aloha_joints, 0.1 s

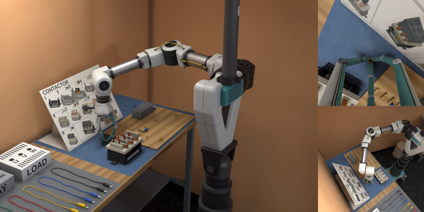R joints 94 15 -107 71 -84 74 -47, 587 24 834, 0 -1 -100, 21 -98 1, 10, tips 0 -13 199, 9 6 199, -9 6 199. Torso joints 335. Base. Camera -694 1411 1886, 52 -74 -42, -81 -58 2
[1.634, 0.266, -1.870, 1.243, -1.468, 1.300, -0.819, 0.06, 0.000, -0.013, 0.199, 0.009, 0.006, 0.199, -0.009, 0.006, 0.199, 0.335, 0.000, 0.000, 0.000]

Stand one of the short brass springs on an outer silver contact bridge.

[1.634, 0.266, -1.870, 1.243, -1.468, 1.300, -0.818, 0.00, 0.000, -0.007, 0.197, 0.002, 0.001, 0.196, -0.002, 0.002, 0.196, 0.335, 0.000, 0.000, 0.000]
